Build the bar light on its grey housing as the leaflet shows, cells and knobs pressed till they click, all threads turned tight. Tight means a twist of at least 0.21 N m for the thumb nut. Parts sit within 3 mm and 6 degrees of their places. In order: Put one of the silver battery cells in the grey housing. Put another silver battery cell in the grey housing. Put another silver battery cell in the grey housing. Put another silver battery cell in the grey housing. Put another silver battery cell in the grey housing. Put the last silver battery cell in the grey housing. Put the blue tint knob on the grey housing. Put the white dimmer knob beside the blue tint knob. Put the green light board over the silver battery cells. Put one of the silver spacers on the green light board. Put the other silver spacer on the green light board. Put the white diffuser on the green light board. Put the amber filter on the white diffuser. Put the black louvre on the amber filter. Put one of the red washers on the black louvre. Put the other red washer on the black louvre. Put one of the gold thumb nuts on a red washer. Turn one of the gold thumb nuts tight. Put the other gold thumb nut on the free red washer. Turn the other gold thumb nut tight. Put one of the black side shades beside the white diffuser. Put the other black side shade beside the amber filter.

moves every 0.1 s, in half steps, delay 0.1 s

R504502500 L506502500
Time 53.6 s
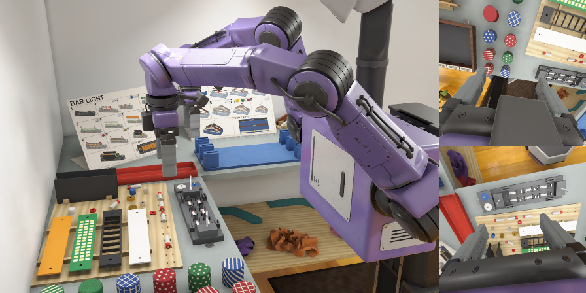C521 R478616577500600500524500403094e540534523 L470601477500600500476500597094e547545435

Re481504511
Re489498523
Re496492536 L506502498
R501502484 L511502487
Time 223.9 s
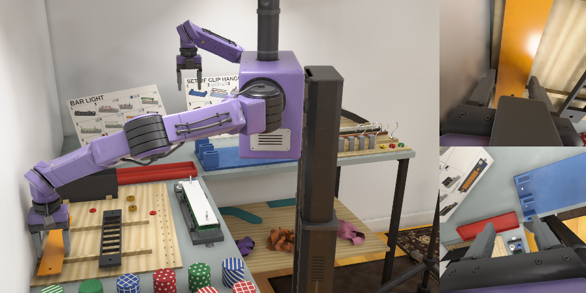C521 R470607682500600500599500514066e546589706 L387677506498600500598502519062e463584480

hold
hold
L506500500498500502460
L506498498498500502460
L506498498500500502460
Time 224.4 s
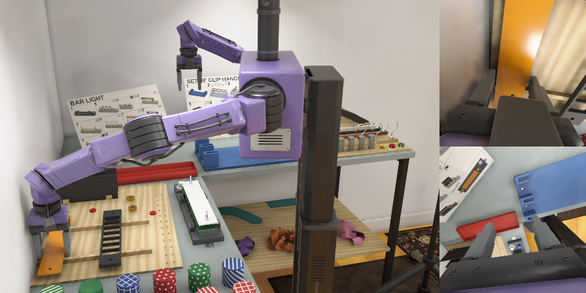C521 R470607682500600500599500514066e546589706 L388677506498600500598502519057e463585481

L504500498500500500490
L504498500500500500490
L504492500500500500490
L508482502
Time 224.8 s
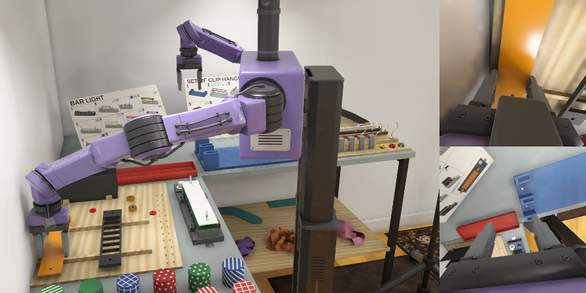C521 R471607682500600500599500514066e546589706 L388677506497600499598503519055e463585481

L518466505
L533456512e505484484
L561456523
L588466535
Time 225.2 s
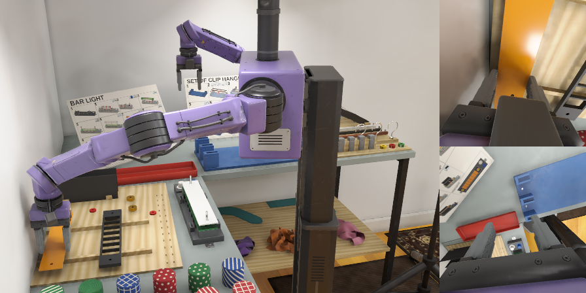C521 R470608682500600500599500514066e546589706 L389673507497600499598503519055e464581478

L612478544500498498500
L623488551e524476465
L627494553500498498500e524482469
L629496553e519484477
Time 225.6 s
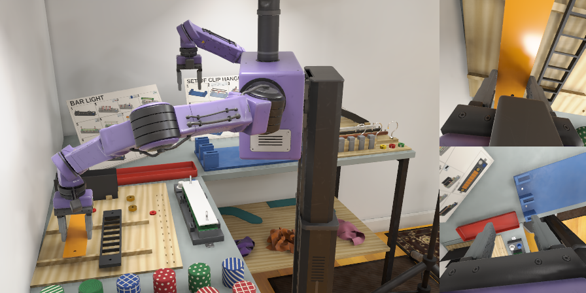C521 R470607682500600500599500514066e545589706 L405668513497600499598503520055e470575469

L627498551500498500500e517486481
L625498551e511488489
L610498544e504494496
L588498535
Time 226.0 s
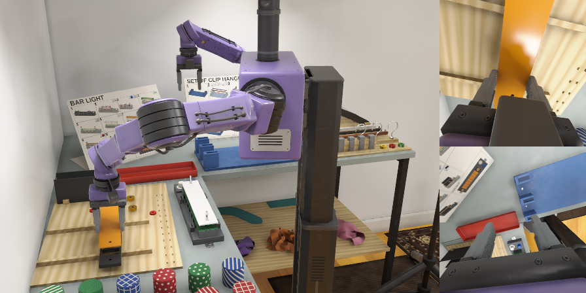C521 R470607682500600500599500514066e545589706 L428667523496600499598504521055e475571463

L557500521
hold
hold
hold
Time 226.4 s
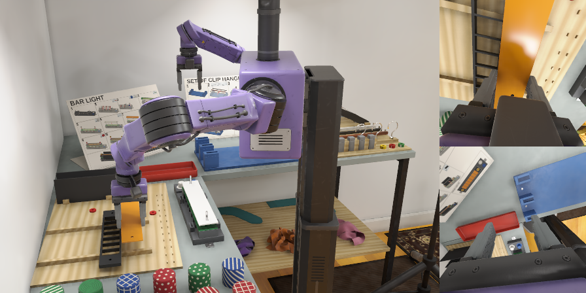C521 R471607682500600500599500514066e545589706 L437667526497600499598503521055e476570463

hold
L502500502
L502500504 B500500502
R504500498 L500500506 B500500505
R498500494500498500500 L500500508500502500500 B500500509
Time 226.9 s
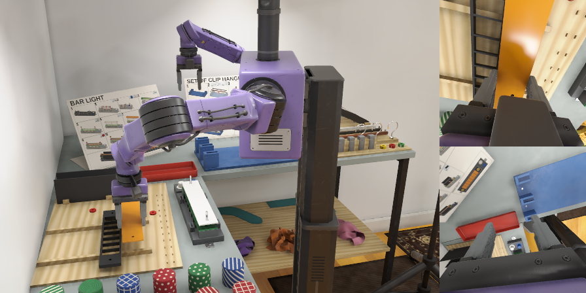C521 R470607682500600500599500514066e545589706 L437667527497600499598503521055e476570463

R492500492500496500500 L497500510 B500500512
R491498489 L497500512500504500500 B500500515
R491500489500496500500 L495500518500504500500 B500500518
R491500489500496500500 L493502524500506500500 B500500520
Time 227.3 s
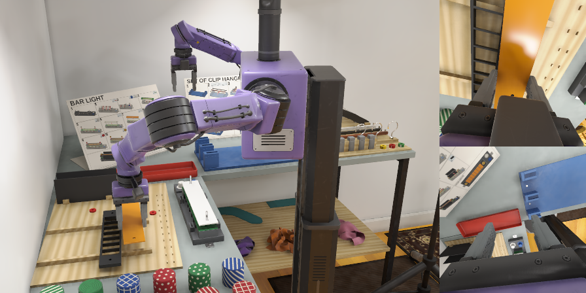C521 R465607677500600500598500519066e539588706 L438667524497600499597503524055e478570462

R491500489 L488502529502508500500 B500500522
R490500493 L486502533502508500500 B500500523
R492502494500498500500 L484502537502510500500 B499500523
L480500541500510500500e470510534 B499500523
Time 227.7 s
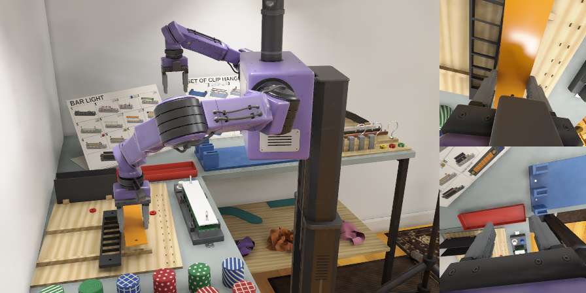C521 R457607670500600500596500527066e528584705 L439667522497600499597503526055e481570461

L480500543500510500500 B499500522
R498502502 L480500543500510500500 B500500521
R500500504 L482500541500510500500 B501500519
R504500504500502500500 L484500539500510500500 B502500518
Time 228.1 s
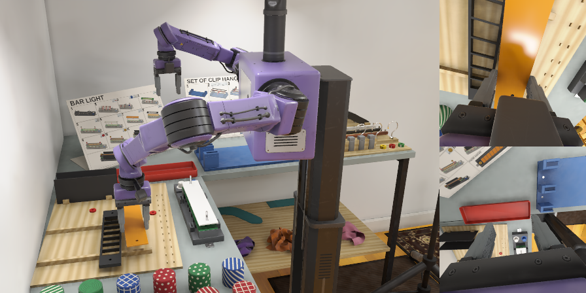C521 R451608664500600500594500534066e519583704 L439667522497600499597503526055e483571463

R506500506 L486500535500510502500 B501500515
R510500509 L488498531502508502500 B501500511
R511500511500504500500 L490498530502508500500 B501500507
R515498515 L491498526500506500500
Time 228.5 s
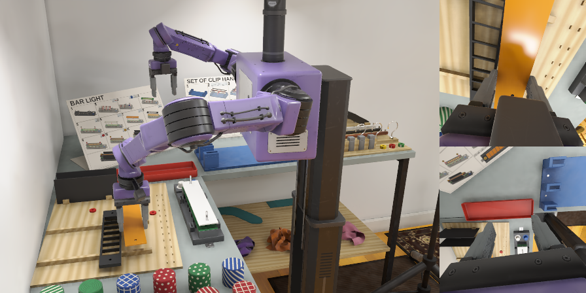C521 R448608661500600500593500536066e514584702 L438667523497600499597503524055e484571465

R513500515500504500500 L491500520500506500500
R511500513500504500500 L493500516
R510500509 L497498512
L498498508
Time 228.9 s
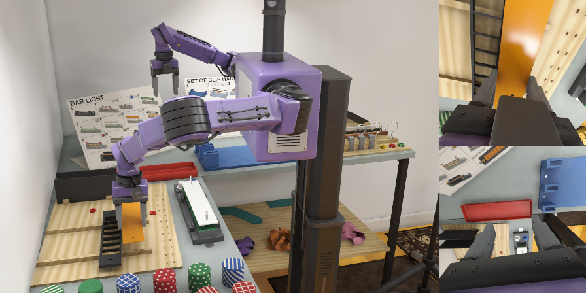C521 R449608663500600500594500534066e515587702 L437667527497600499598503522055e482572468

R504500502
hold
hold
hold
L524492509
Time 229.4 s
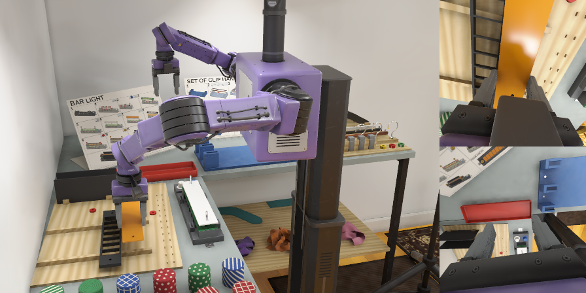C521 R450608663500600500594500534066e516587702 L437667527497600499598503522055e481572468

L549484519
L582472533e510470493
L606466542500498498500e510466495
L620460549e510462497
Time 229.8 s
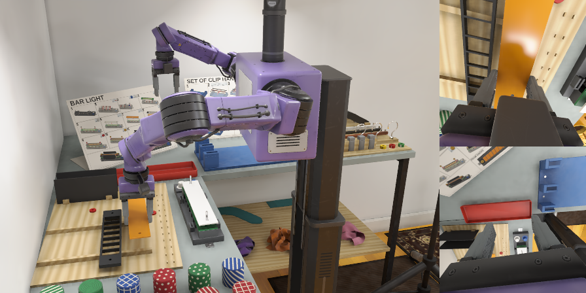C521 R450608663500600500594500534066e516587702 L445665531497600500598503522055e483567467

L623458551e506460506
L625458553500498498500e501460514
L625460553e495460526
L621468551e490464532
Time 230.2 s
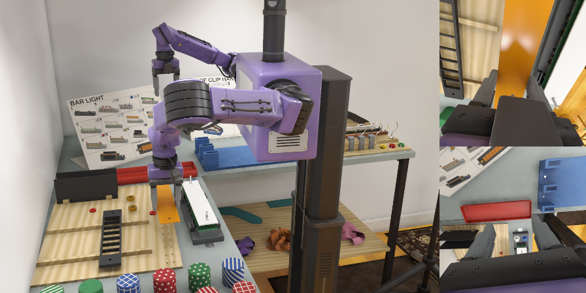C521 R450608663500600500594500534066e516587702 L463659538497600499597503523055e484562468

L614478546e484474539
L588500535502498498500e482490537
L561518523e482504533
L531522512e487510521
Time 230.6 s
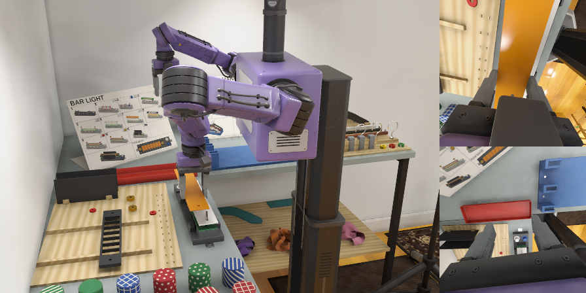C521 R450608663500600500594500534066e516587702 L482655546497600499597503523055e481557474

Le493508512
L504504500
hold
hold
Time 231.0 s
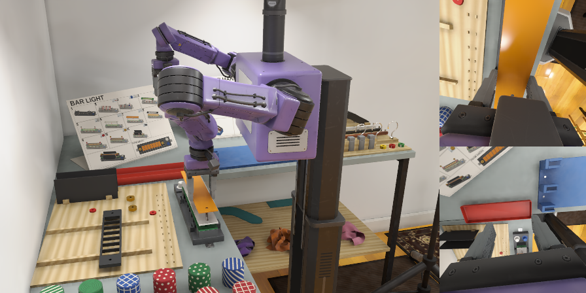C521 R450608663500600500594500534066e516587702 L486657547498600500597502524055e480558476

hold
hold
L498500500
L496500498
hold
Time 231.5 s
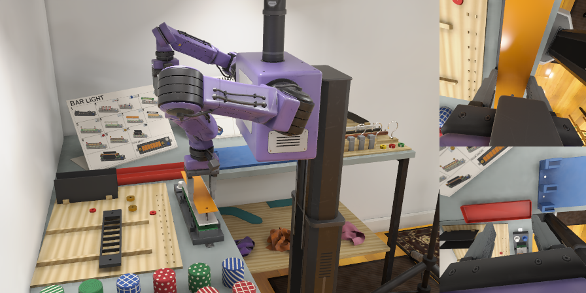C521 R450608663500600500594500534066e516587702 L486657547498600500597502524055e480558476

hold
hold
L500502502
L502506502498500500500
L502510502
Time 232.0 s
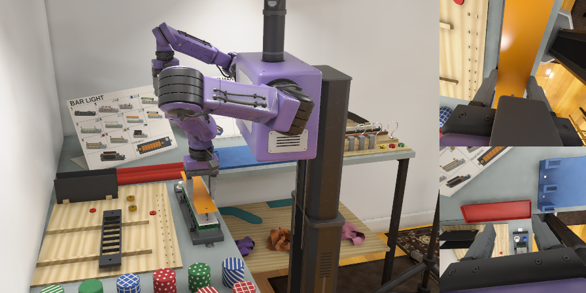C521 R450608663500600500594500534066e516587702 L485658547498600500597502524055e479559477

L502512500
L500512500
L500512500
L500510500500500500500
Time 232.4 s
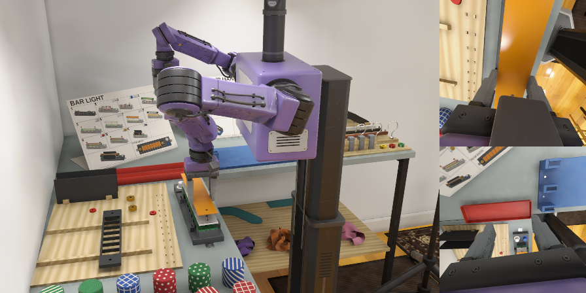C521 R450608663500600500594500534066e516587702 L485659548498600499597502524055e479559477

hold
hold
hold
L500516500
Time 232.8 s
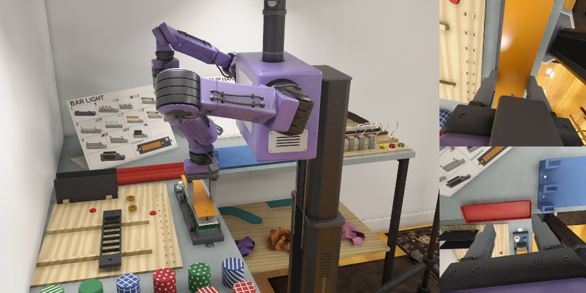C521 R450608663500600500594500534066e516587702 L485661548498600499597502524055e478560478

L500530498e492526504
L500534498
L500526500
hold
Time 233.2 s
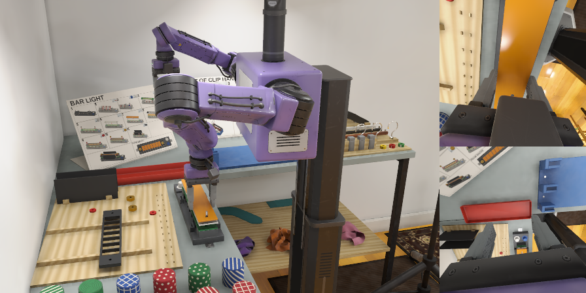C521 R450608663500600500594500534066e516587702 L485665547498600499597502524055e477563479

hold
hold
hold
L500502498500500500513
hold
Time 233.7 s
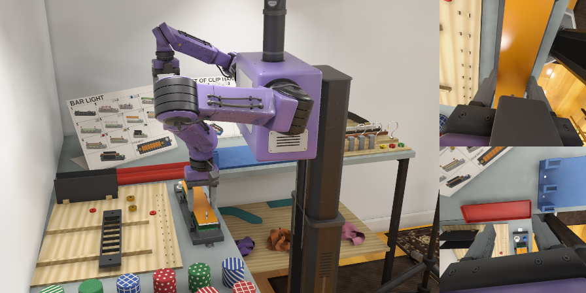C521 R450608663500600500594500534066e516587702 L485666548498600499597502524055e477564479

hold
L500500500
L496492498
L488478493
L473468484
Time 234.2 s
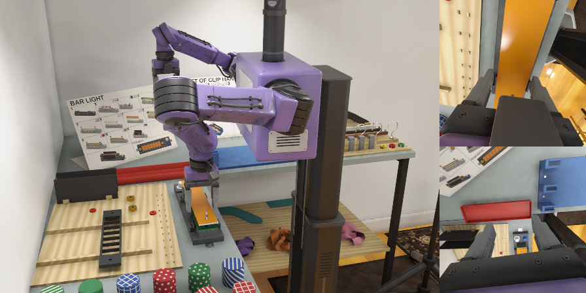C521 R450608663500600500594500534066e516587702 L485666547498600499597502524068e477564479

L450470471500502500500e526484457
L424480458e531496448
L405494447500502498500e531508444
L393504440500502498500e527514451
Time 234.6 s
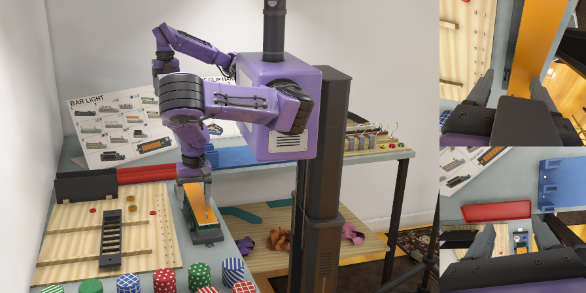C521 R450608663500600500594500534066e516587702 L478661543498600499597502523068e481561473

L389508436e522518461
L387510436500502500500e518520469
L389510436500502500500e511524479
L387510436500504500500e507522484
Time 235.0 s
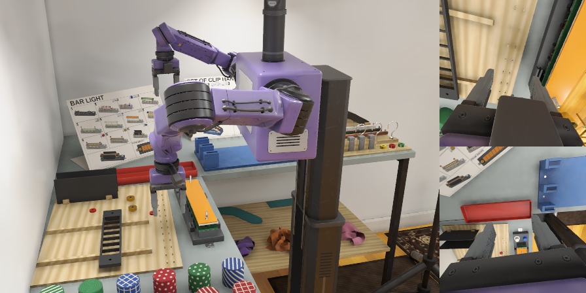C521 R450608663500600500594500534066e516587702 L460662533499600500598501522068e485564465

L387510436e500524492
L389510436e496528498
L391510438500502500500
L399508442
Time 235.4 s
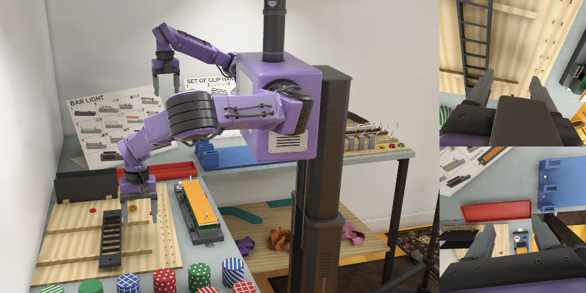C521 R450608663500600500594500534066e516587702 L441664523500600500598500520068e485568464

L415506451500502500500
L438504465
L465504480
hold
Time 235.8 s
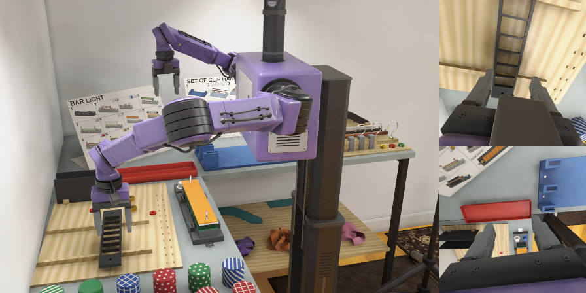C521 R450608663500600500594500534066e516587702 L426665514500600500598500519068e483572466

hold
hold
L500516502
L498534502
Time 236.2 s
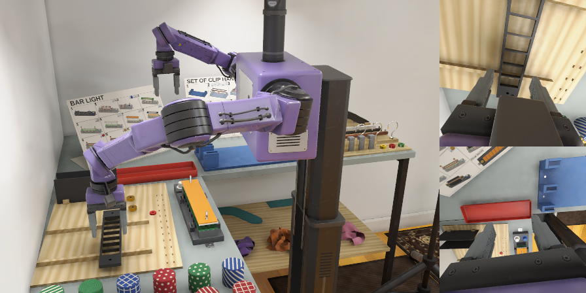C521 R450608663500600500594500534066e516587702 L424666513500600500598500519068e483572466

L498550500e492534508
L498554500
L500544500
L500532500
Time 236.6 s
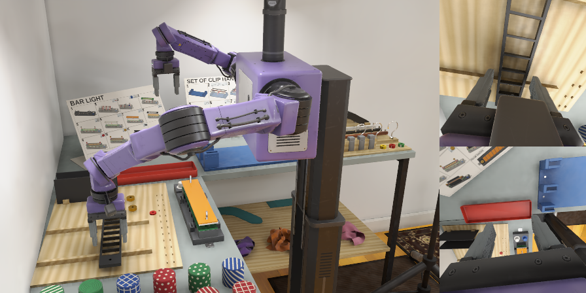C521 R450608663500600500594500534066e516587702 L424673513500600500598500519068e481577467

L500516500
hold
hold
hold
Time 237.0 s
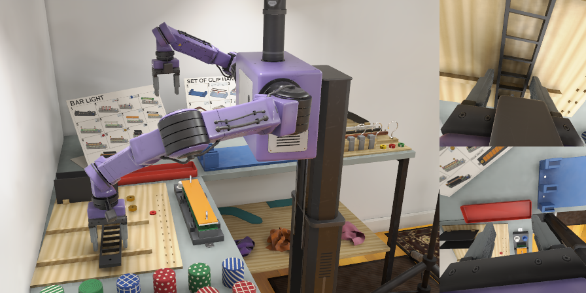C521 R450608663500600500594500534066e516587702 L424676513500600500598500519068e481579468

L500500500500500500460
L500500500500500500460
L500500500500500500460
L502500500500500500490
L502496500500500500490
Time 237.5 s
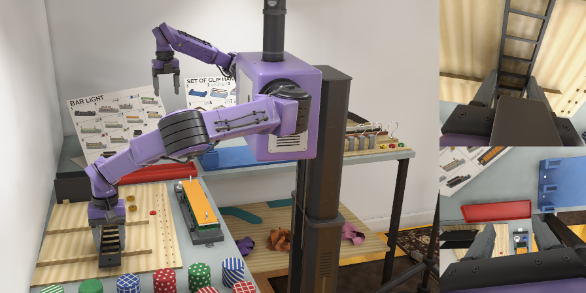C521 R450608663500600500594500534066e516587702 L424676513500600500598500519055e481579468

L500488500500500500490
L506474504
L519454511
L543444522
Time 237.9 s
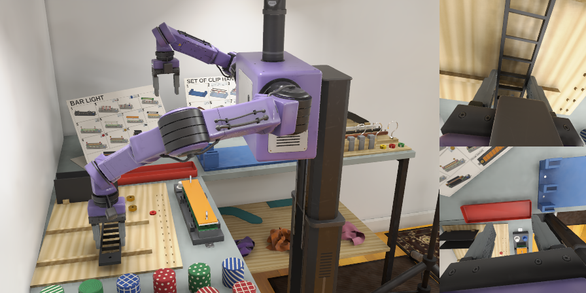C521 R450608663500600500594500534066e516587702 L425673514500600500598500519055e481576467

L570442538500498500500e521456477
L595450551e521458479
L609458560e519460485
L615462562500498498500e515462491
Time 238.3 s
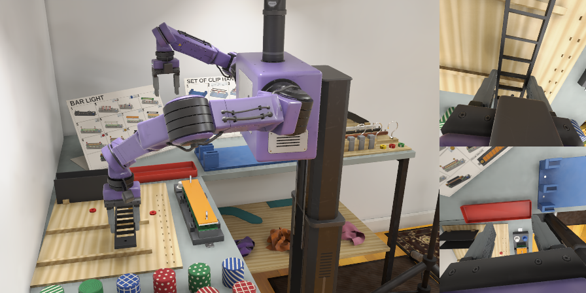C521 R450608663500600500594500534066e516587702 L436665520499600500598501520055e484571465

L617466565
L619466565500496498500
L619468565e499462516
L619466565e495464522
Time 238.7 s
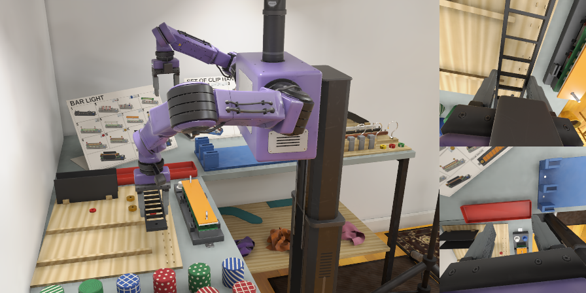C521 R450608663500600500594500534066e516587702 L455659530499600499598501522055e486564464

L617466565500498500500e490464530
L615472564e484466539
L609482560
L591498551502498498500
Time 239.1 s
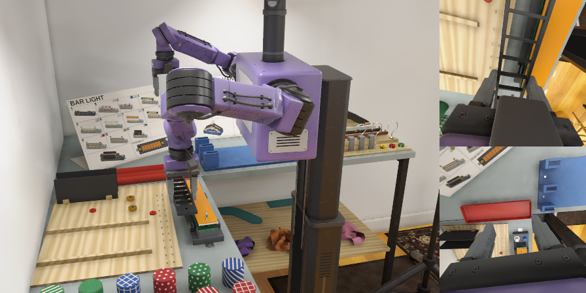C521 R450608663500600500594500534066e516587702 L474654541499600499597501523055e485557469

L566516538
L541524522
L520520509
hold
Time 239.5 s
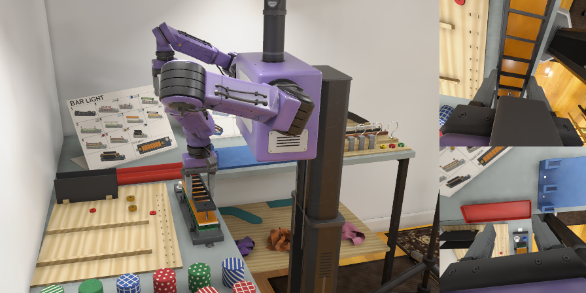C521 R450608663500600500594500534066e516587702 L485656547500600500597500524055e481556476

hold
hold
L500502500
L500504500
L500508500500498500500
